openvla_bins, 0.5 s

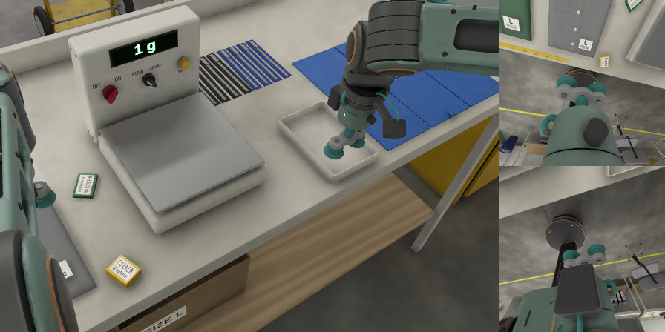R 154 -32 817, -9 66 75, 82 -38 43, 40. L -297 53 669, -9 65 75, 82 -39 43, 40. Camera 842, 9 -65 -75

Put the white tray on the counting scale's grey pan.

147 122 214 128 131 128 255 128 128 128 128 128 128 255
